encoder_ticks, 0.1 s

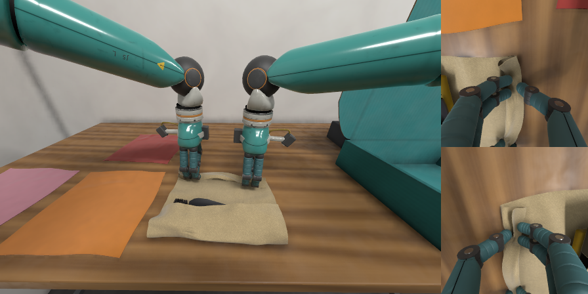R joints 77 34 -74 79 78 -80 -112, 498 -74 817, 0 1 -100, -99 13 0, 8, tips 0 -13 146, 12 12 147, -12 12 147. L joints 88 31 -91 69 -88 70 48, 525 71 818, -1 0 -100, 99 -13 -1, 6, tips 0 12 146, 12 -11 147, -12 -12 147. Torso joints 483. Base. Head 0 28. Camera 199 0 1067, 88 0 -47, 0 -100 0
2929,2430,1203,2943,2931,1137,778,8,0,-13,146,12,12,147,-12,12,147,3053,2398,1016,2832,1049,2846,2596,6,0,12,146,12,-11,147,-12,-12,147,483,0,0,2048,2049,2366

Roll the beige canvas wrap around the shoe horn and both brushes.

2927,2432,1202,2950,2928,1138,784,0,0,-8,146,12,7,146,-12,6,147,3052,2403,1015,2844,1046,2843,2605,0,0,7,146,12,-6,147,-12,-7,147,483,0,0,2048,2049,2367
